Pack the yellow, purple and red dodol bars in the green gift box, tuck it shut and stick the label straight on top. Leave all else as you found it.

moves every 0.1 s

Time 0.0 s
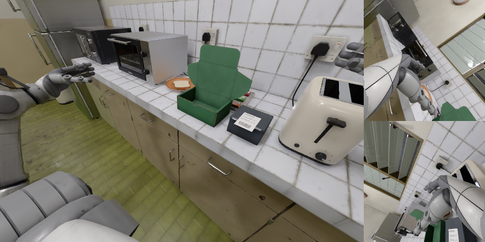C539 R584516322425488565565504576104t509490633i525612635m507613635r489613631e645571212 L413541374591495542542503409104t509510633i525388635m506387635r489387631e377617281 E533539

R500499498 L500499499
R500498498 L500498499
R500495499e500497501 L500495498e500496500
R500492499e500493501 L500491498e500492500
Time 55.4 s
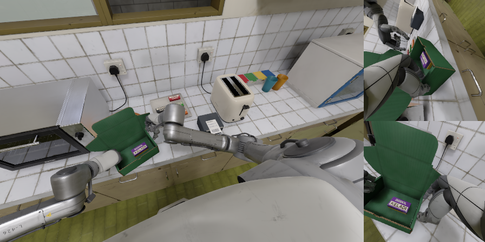C553 R461644342476595482441500581027t514520634i516580635m507547580r489544571e567630312 L417658310468587538423500436000t517462634i518442635m507451567r488453560e351587221 E477553

R539495540506504491500 Lt496476491
R537497542507504489500e519479521 Lt496476491
R533498543507505488500e513478522 Lt496476490
R528499545507505487500 Lt496476490
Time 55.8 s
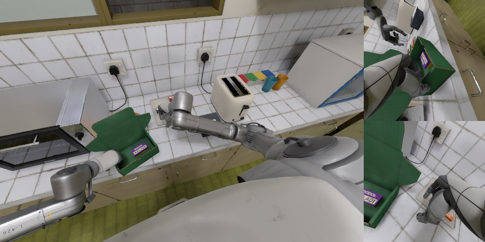C553 R476643360491599492447502585029t513519634i516582635m506547580r489544572e575622320 L417658310468587538423500436000t517462634i518442635m507451567r488453560e351587221 E477553

R518501548508505487500 Lt496476490
R509503552508505487500 Lt496476490
R501503553509506487500 Lt496476490
R496503555509506487500 Lt496476491
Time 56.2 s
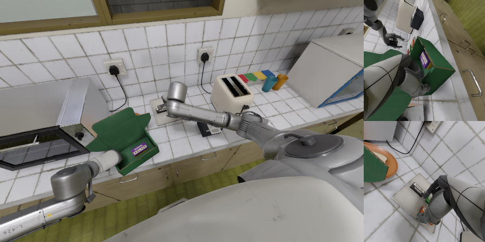C553 R480645382509600503454502589029t513519634i516582635m506547580r489544572e571615329 L417658310468587538423500436000t517462634i518442635m507451567r488453560e351587221 E477553

R494504555509505487500 Lt496476491
R494504556509505487500e465480524 Lt496476490
R495504554509505487500 Lt496476490
R495504555509506487500 Lt496476490
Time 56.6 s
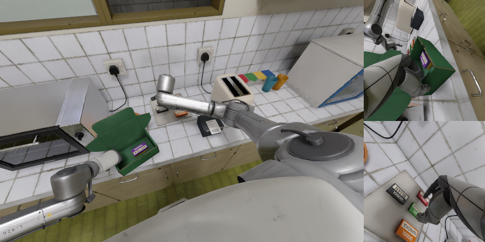C553 R479646406528595512461500592029t513519634i516582635m506547580r489544572e557607338 L417658310468587538423500436000t517462634i518442635m507451567r488453560e351587221 E477553

R494505553509505487500 Lt496476490
R494504552509505488500 Lt496476491
R496503541507504491500 Lt496476490
R497501527506502494500 Lt496476490
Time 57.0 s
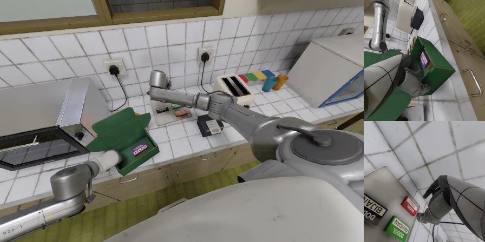C553 R478648426544588517467498594029t513519634i516582635m506547580r489544572e540600343 L417658310468587538423500436000t517462634i518442635m507451567r488453560e351587220 E477553

R499500514504500497500 Lt496476490
Lt496476490
R500500499501500500500 Lt496476490
Lt496476491
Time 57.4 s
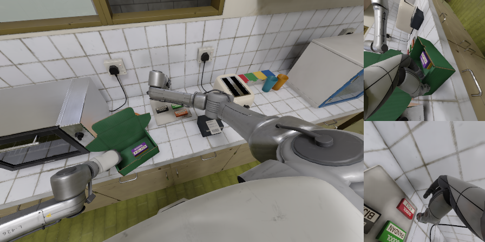C553 R477648428546587520467496594029t513519634i516582635m506547580r489544572e536599343 L417658310468587538423500436000t517462634i518442635m507451567r488453560e351587221 E477553

Lt496476491
Lt496476490
R504512501 Lt496476490
R507528503e494505496 Lt496476490
